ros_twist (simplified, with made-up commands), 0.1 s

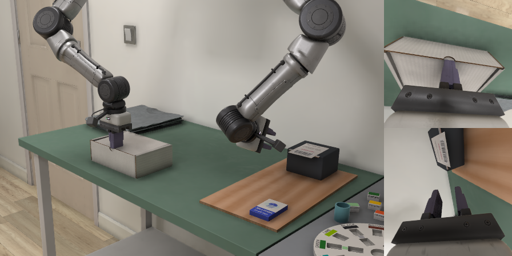R 60 -368 938, 90 4 -44, -44 -1 -90, 30. L -161 39 882, 1 0 -100, -2 100 0, 0. Base. Camera -997 -1097 1339, 69 67 -28, 70 -72 1

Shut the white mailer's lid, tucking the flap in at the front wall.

right_twist: {linear: {x: 0.117, y: -0.121, z: -0.106}, angular: {x: 0.04, y: -0.71, z: -0.06}}
right_gripper: {position: 0.030}
left_twist: {linear: {x: 0.000, y: 0.000, z: 0.000}, angular: {x: 0.00, y: 0.00, z: 0.00}}
left_gripper: {position: 0.000}
cmd_vel: {linear: {x: 0.000, y: 0.000}, angular: {z: 0.00}}
